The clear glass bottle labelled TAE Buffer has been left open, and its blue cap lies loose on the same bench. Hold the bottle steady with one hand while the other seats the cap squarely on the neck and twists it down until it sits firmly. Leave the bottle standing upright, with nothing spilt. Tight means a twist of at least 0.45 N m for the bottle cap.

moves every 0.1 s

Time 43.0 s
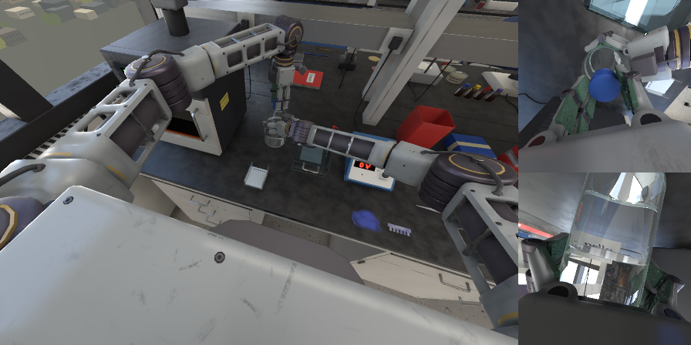C556 R518636411465550579408500460105e598572291 L520606409499600500521500402045e444551343

L502498497500543498500
L502498497500543499500
L502498497500543499500
L502498497500543499500
L502498497500544499500
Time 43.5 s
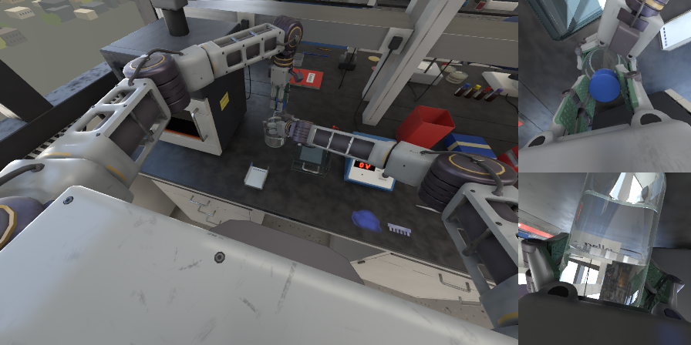C556 R518636411465550579408500460105e598572291 L520606409499600500447500415045e443551343

L502498497500544499500
L501498497500543499500
L501498497500543499500
L501498497500537499500
L501498497500527499500
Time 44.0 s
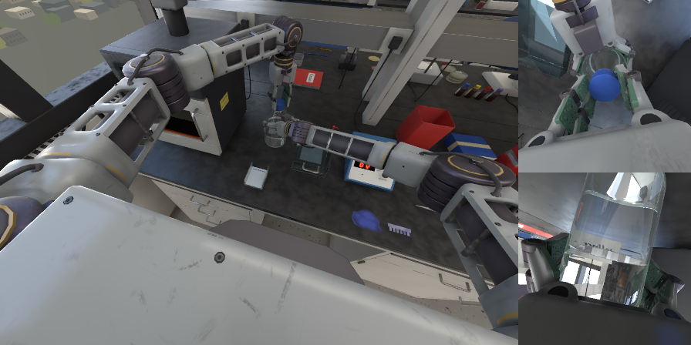C556 R518636411467550580408500462105e598573291 L520607409499600500405499468045e443550343

L501498497500517499500
hold
hold
R499500499500495500510 L500498497500505499523
hold
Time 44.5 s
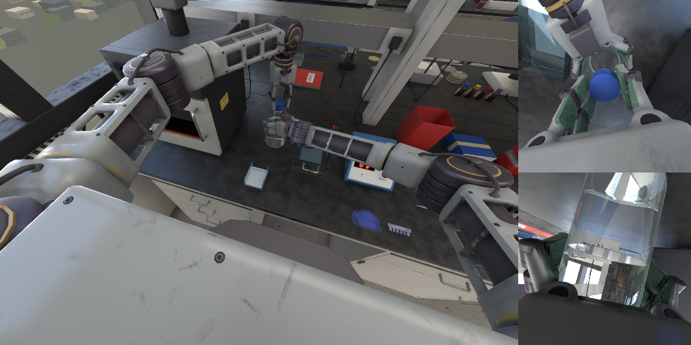C556 R518636411467550580408500462111e598573290 L521607409499600500403499477050e443550343

R499499498500496500500
hold
L500497498
R503494491 L500486497
R508489483 L499472496
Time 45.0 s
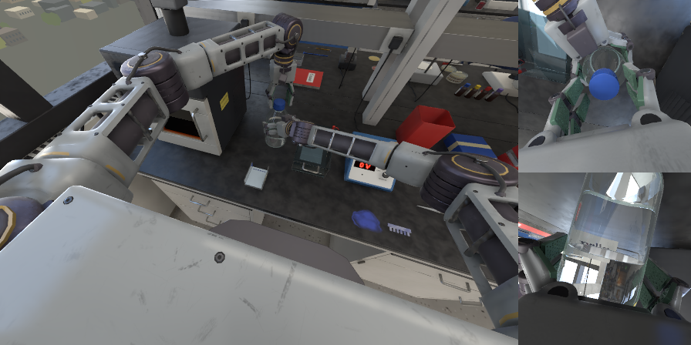C556 R518636410465550579409500459112e599572290 L521605409500600500402500479068e443550343

R513481471 L494461486500500500500
R517476462 L489460474
R518473457 L483464464
R518473457 L479470459
R514477464 L481478464
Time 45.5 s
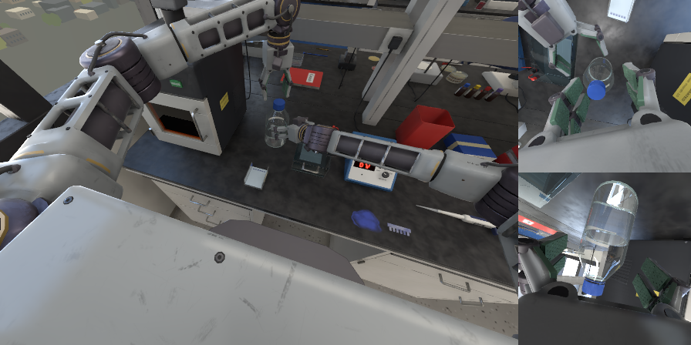C556 R527623390465550579409500460112e618567280 L513586394500600501402501479068e428544342

R510483475 L486486473
R506491487 L493494485
L497498494
R500499499
L500499499
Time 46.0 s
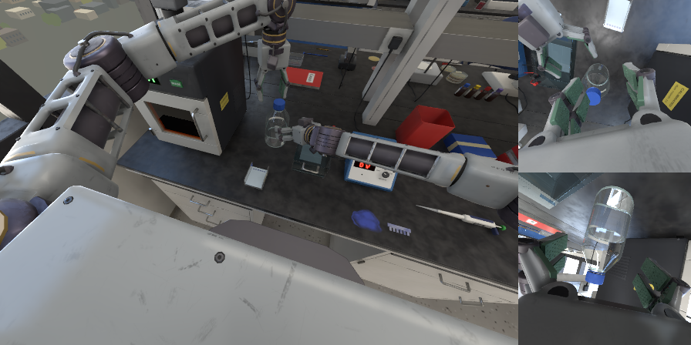C556 R529620385465550579409500459112e623564275 L510584389500600500402500479068e422543341

hold
R500498497
hold
L500498498
hold
hold
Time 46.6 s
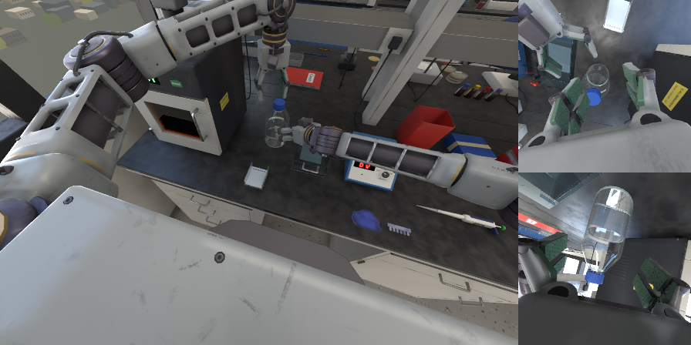C556 R530620385465550579409500459112e623564275 L510584389500600500402500479068e422543342

hold
L499498498
hold
hold
hold
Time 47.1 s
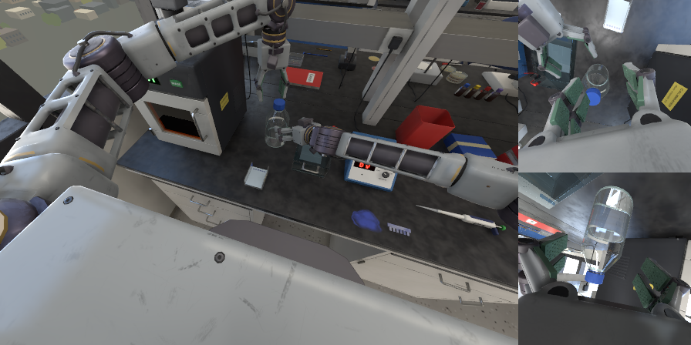C556 R529620385465550579409500459112e623564275 L510584389500600500402500479068e422543341

hold
hold
hold
hold
hold
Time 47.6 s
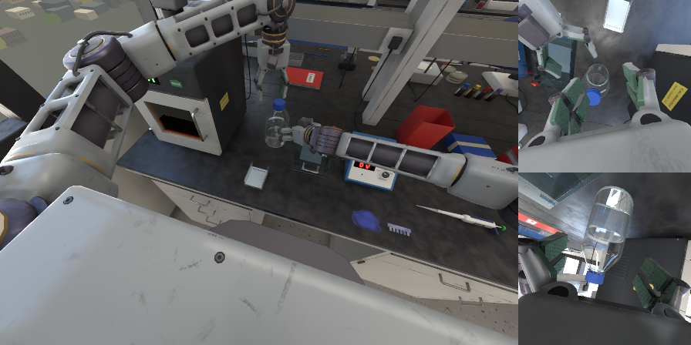C556 R529620385465550579409500459112e623564275 L510584389500600500402500479068e422543341

done
